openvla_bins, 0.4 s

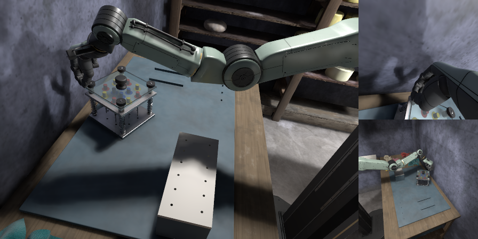R -300 -123 762, -18 71 68, -68 -59 44, 0, tips 28 47 145, 29 62 148, 8 71 149, -14 52 67. Base. Camera 1493, 12 -75 -66

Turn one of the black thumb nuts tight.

128 128 128 128 133 132 0 127 131 128 127 124 127 128 129 130 128 128 128 128 128 128
